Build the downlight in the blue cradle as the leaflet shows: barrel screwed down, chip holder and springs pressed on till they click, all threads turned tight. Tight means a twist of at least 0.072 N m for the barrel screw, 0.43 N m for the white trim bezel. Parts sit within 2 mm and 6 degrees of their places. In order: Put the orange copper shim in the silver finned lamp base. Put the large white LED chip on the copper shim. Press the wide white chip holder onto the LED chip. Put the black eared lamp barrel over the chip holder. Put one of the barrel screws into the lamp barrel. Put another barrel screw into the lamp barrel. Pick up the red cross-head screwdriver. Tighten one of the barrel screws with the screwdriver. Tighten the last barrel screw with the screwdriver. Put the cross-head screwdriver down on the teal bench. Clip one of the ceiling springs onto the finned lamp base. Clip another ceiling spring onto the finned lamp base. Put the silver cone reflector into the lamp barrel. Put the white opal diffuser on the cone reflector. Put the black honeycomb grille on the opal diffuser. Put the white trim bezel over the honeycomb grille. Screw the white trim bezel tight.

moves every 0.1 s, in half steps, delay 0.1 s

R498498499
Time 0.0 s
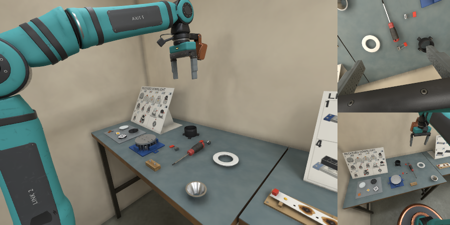C516 R511510417500600500444500583110

E493510
E476533
E458558
E449570
E458558
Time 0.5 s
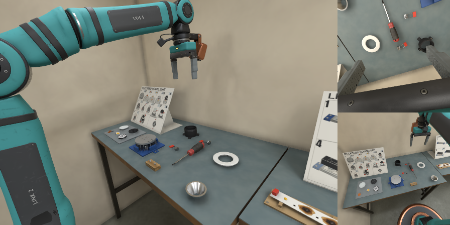C516 R511510417500600500444500583110

hold
hold
hold
hold
hold
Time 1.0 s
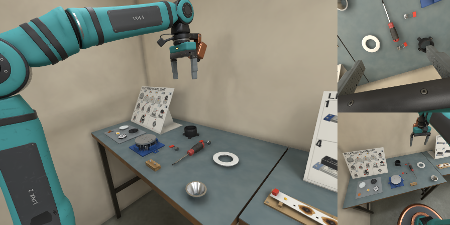C516 R511510417500600500444500583110

hold
R496498499500500500460
R486506507501498498460
R471514519503498495460
R448528535506496492460
R429538548508494488460
R410548560509492487500
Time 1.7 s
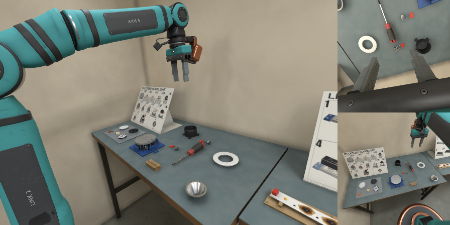C516 R506513421503600501443500582045

R403554566510492485500
R397556571510492485500
R395558572512492484500
R393558572514492485500
R394558572514492485500
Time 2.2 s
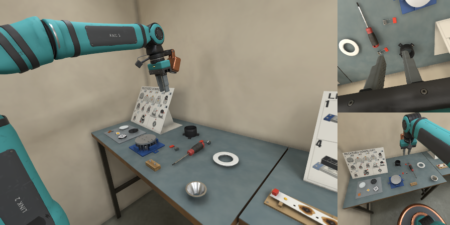C516 R487524435513599508439502579030

R395558572514490486500
R396558573513490487500
R395558571513490487500
R394556573514492486500
R394558573515492486500
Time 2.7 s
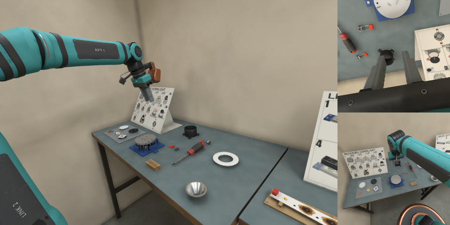C516 R466536449522596517434502575030

R392558573513490485500
R393558573512490487500
R394556573512490487500
R394558573514490488500
R393558572514490489500
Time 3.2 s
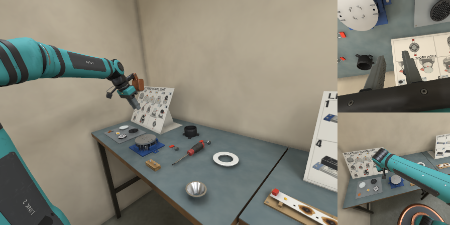C516 R445548464531591526430503571030

R393558574516490487500
R393556574516490487500
R393556574516490488500
R393556572515490489500
R393558573515490489500
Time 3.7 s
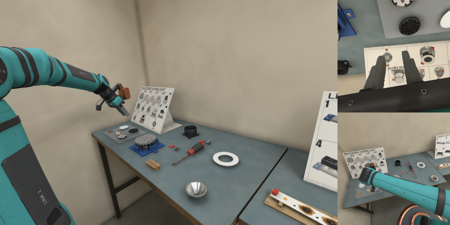C516 R424560479537585537426503567030

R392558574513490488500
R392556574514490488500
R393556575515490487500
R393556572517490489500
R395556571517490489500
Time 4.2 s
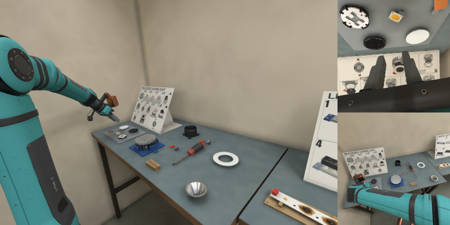C516 R403571494541578547422504562030

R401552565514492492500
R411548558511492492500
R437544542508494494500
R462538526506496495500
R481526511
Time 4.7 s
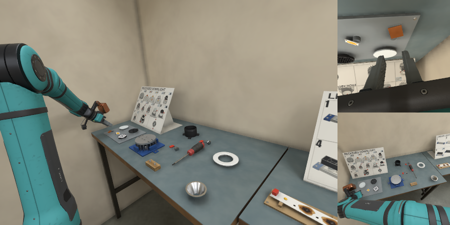C516 R385582507544571555419504558030

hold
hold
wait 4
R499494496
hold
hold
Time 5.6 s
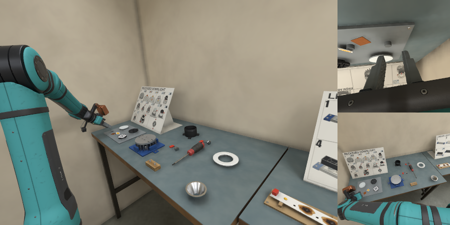C516 R383585508544570556419504558030

hold
hold
R506500491490498507500
R510502486480494517500
R513502481470492524500
R515502480467490526500
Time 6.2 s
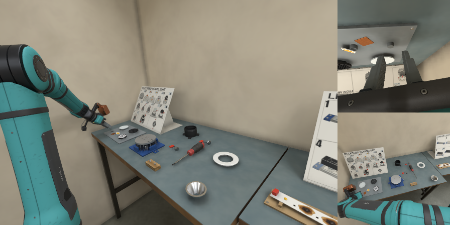C516 R385585506539575553418504556030

R514502478465490526500
R515502479464490526500
R514500477462490526500
R513500476461490524500
R514500476460490523500
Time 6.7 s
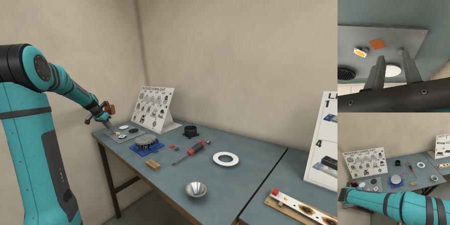C516 R388586502521592533413502550030

R514498476461490524500
R514498476462490523500
R515500476462490522500
R512510480469490518500
R508518485476492514500
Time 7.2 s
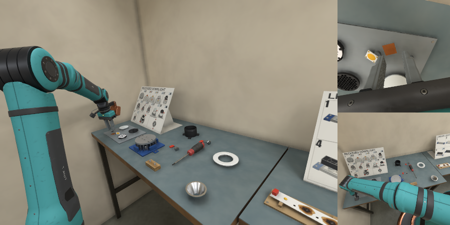C516 R391587498505600509410501543030

R504514489
R501508493493498503500
hold
hold
hold
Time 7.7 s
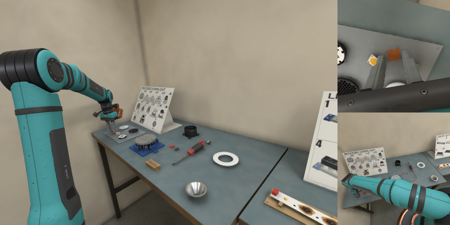C516 R391589497500600500409500541030

R501510497
R501522497
R501528497
R500524500
R499518498
hold
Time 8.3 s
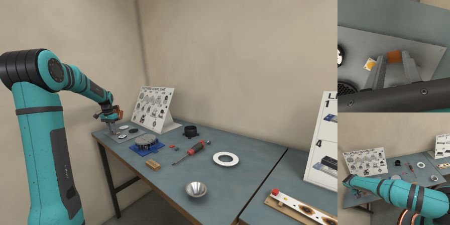C516 R392592496500600500409500541030

hold
R499504498
R499490498
R499478498501500502500
R501468497
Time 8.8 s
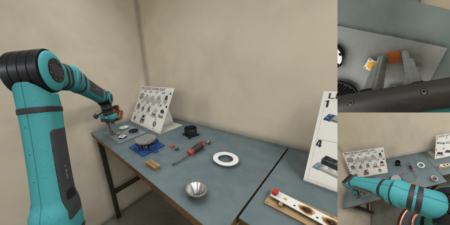C516 R392592496501600500409501541030

R500470496
hold
hold
hold
R499496498500480500500
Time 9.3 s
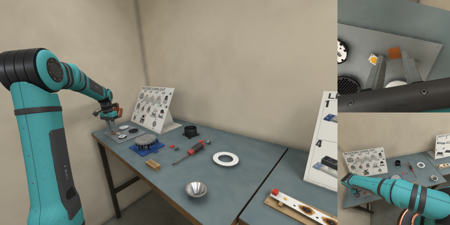C516 R392588496500600500409500541030

R499496498500460500500
R499494498500436500500
R500494500500422500500
R500494500500412500500
R500494500500408500500
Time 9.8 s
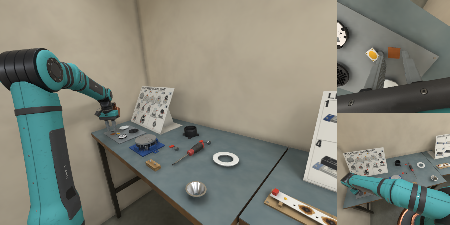C516 R392587497500600500400500507030

R500496498500408500500
R500494498500408500500
R500494500500408500500
R500494500500406500500
R500496500500406500500
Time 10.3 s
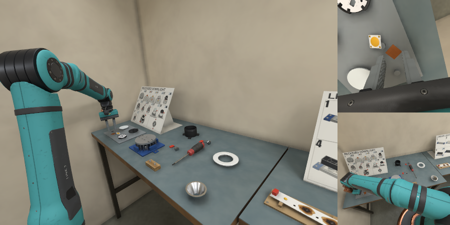C516 R392587497500600500416500446030

R498496499500410500500
R499506499500426500500
R499516498500446500500
R501518497500468500500
R501510497
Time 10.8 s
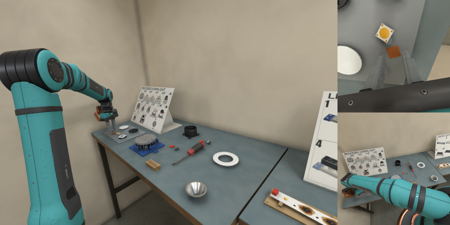C516 R392588497500600500455500410030

hold
hold
hold
R499508498
R499520498
R499526498500502500500
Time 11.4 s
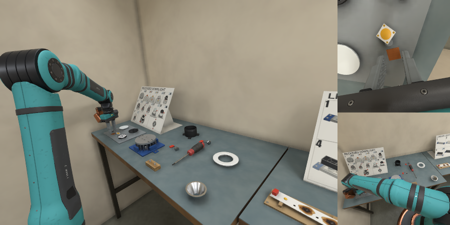C516 R392590497500600500459500409030

R499524498
hold
hold
hold
R499500498500500500497
hold
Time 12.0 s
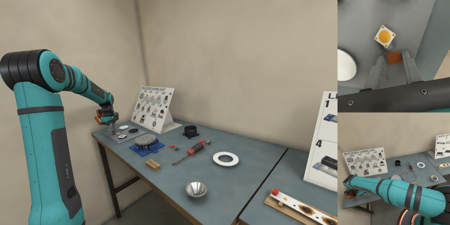C516 R392594497500600500458500409030

hold
R499500498500500500497
hold
R498500496500500500497
R500500496
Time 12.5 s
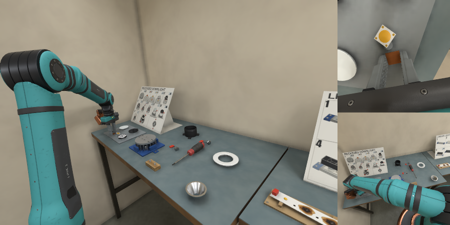C516 R392594497500600500458500409024

hold
R501500497500500500496
R499500498500500500509
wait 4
R499488498
R499476498
R499462498
R502454495
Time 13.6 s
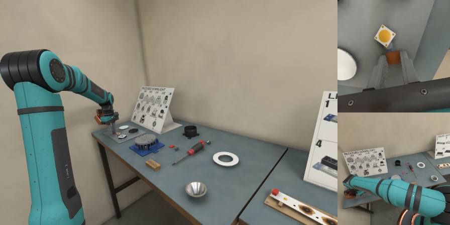C516 R392593497500600500458500409024

R513452485500502500500
R529452471500506500500
R554450451500510500500
R577450433500514500500
R594450419499518498500
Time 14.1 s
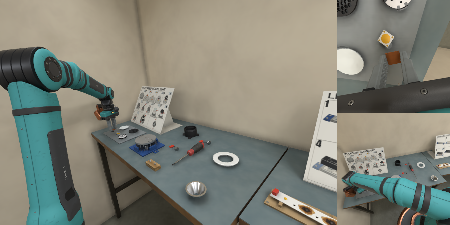C516 R397583493500600500455500411024

R600452410499520498500
R602456408499520498500
R605462406499520498500
R608470405499520498500
R609478404501522497500
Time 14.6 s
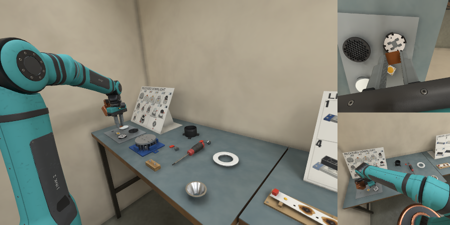C516 R415575477500600500445500417024

R610488403500522497500
R610496403499522498500
R609506403499522498500
R610512404499522498500
R604514406499520499500
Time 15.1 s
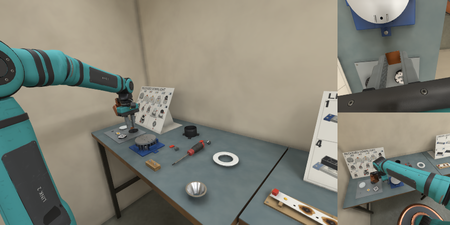C516 R437573458500600500433500426024

R594514416499518499500
R572520436499514499500
R548524457
R526520477
R509510489501502498500
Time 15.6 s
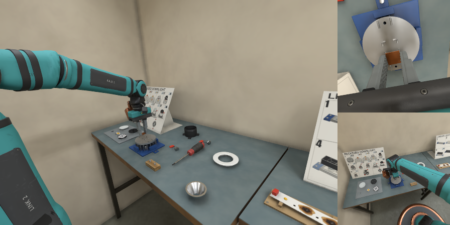C516 R454577443500600500425499434024

hold
R500500497
hold
hold
hold
hold
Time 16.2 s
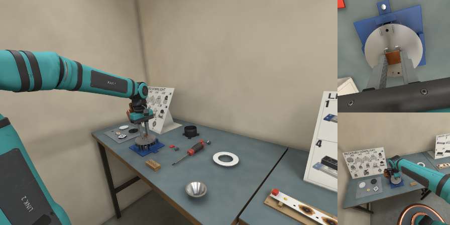C516 R456579442500600500424500435024

R498498499
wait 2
R497506500500498500500
R497514500
R497518500
R498516499501498498510
R498508499501498498507
hold
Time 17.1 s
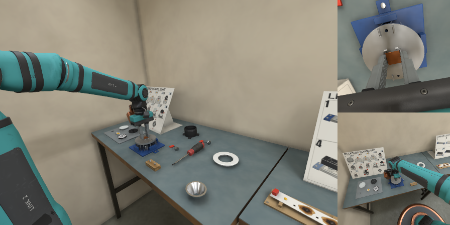C516 R455582443501600500425501434031

hold
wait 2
R500490497
R497482500500504500500
R485474511500516503500
R470470524502530504500
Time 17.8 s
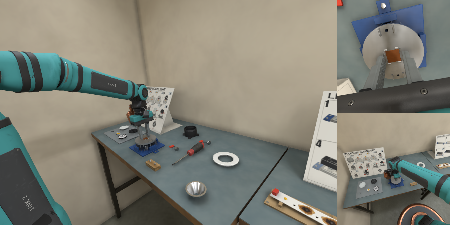C516 R455581443501600500425501434031

R452472544505548507500
R440474555507560508500
R431476562506568509500
R430478564509572509500
R428480565509574508500
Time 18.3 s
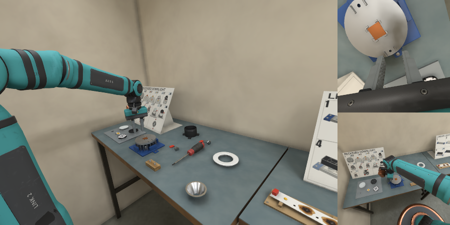C516 R445576452497600503406498465031

R429482566512574508500
R429486567513574507500
R431492566514574505500
R432496566512574504500
R433500566512574503500
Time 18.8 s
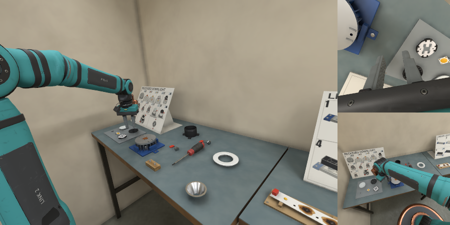C516 R431573466497599513401495516031

R432506566513574501500
R433512566515572499500
R434518564515572500500
R435522564513574499500
R435524563513574498500
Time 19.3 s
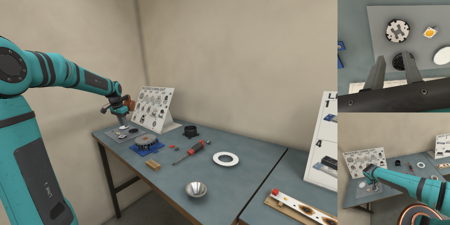C516 R418576479506598521422492561031

R435526562512574495500
R436526560511572494500
R443528555509568494500
R456530541508552495500
R472532526506532496500
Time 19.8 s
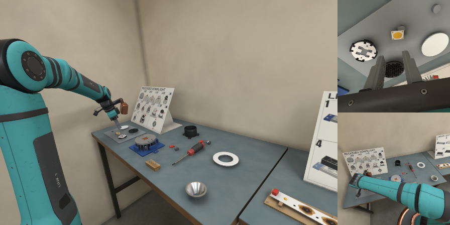C516 R405582493521596521463488592031

hold
R495512502502506501500
hold
hold
hold
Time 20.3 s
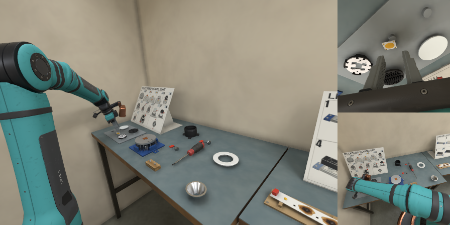C516 R403585495523595521470487594031

hold
R499508497501500498500
R501520496499500496500
R501526496
R501526498
R499522497
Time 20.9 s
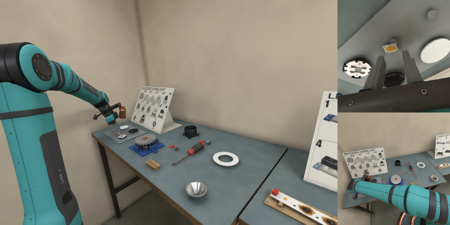C516 R404588494524595520470487594031

R499520497500498500500
R499514497
hold
R501500498500500500500
R501498498500500500497
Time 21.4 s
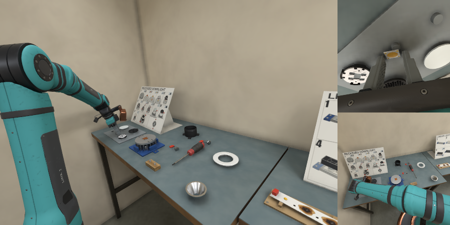C516 R403592494524595520469488594031

hold
R499498497500500500497
hold
R499496497500500500497
hold
hold
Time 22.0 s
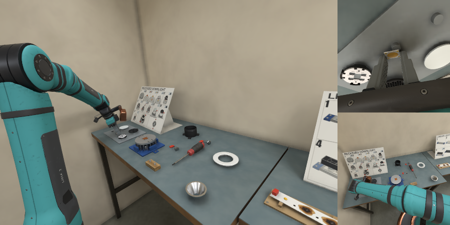C516 R403592494524595520469488594024

hold
R501486498
R502474494
R513462485501498498500
R529454470500494494500
R554448446501490490500
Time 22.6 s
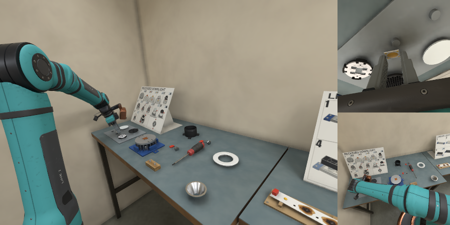C516 R404588494525595520468488594024

R574444426501486485500
R590442411500482483500
R594444406500480483500
R599450403501480481500
R601458399502480481500
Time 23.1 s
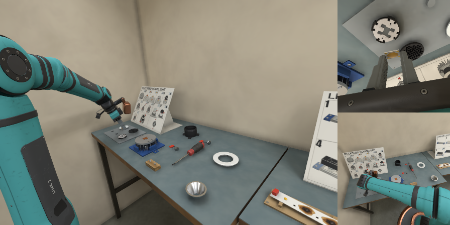C516 R422577477532592524456492589024

R604470398501480480500
R605480397501478480500
R605494397503478479500
R605502398505478480500
R600508401505478482500
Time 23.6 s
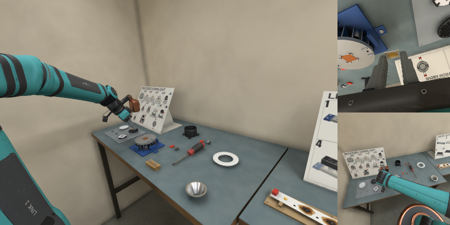C516 R441574459538587530443496582024

R591510410504480483500
R569518432504486485500
R545522454503490490500
R522518477
hold
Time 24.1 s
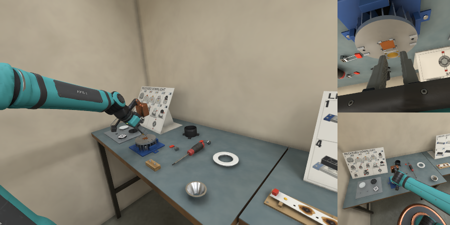C516 R456577444542582538434499575024

hold
hold
R499500499
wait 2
R499506499500502497500
R499512499501502496500
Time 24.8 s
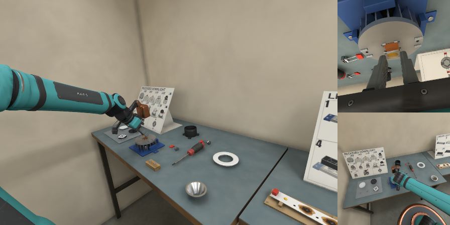C516 R457578444543582538434500575024

R499518499
R498516499501500496508
hold
hold
R500500500500500500500
